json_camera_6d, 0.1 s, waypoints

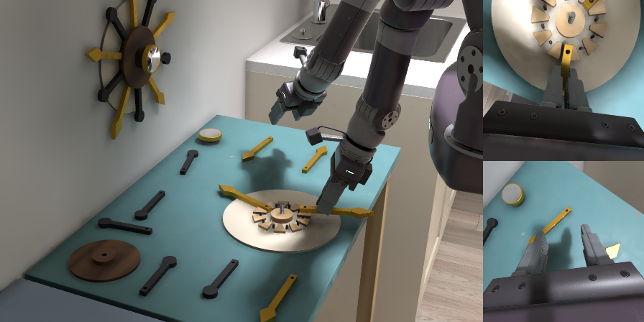R 102 -106 1614, -31 42 85, 89 -18 42, 52. L 164 86 1371, -38 81 45, 12 -44 89, 11. Base. Camera 1550, 1 -89 -45
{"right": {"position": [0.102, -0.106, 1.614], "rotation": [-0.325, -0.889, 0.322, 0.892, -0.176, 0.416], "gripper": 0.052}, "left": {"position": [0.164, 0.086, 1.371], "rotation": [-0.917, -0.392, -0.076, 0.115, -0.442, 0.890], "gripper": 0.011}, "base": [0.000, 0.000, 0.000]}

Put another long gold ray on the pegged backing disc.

{"right": {"position": [0.102, -0.105, 1.615], "rotation": [-0.325, -0.889, 0.322, 0.892, -0.176, 0.415], "gripper": 0.052}, "left": {"position": [0.161, 0.089, 1.370], "rotation": [-0.917, -0.392, -0.079, 0.114, -0.444, 0.889], "gripper": 0.000}, "base": [0.000, 0.000, 0.000]}
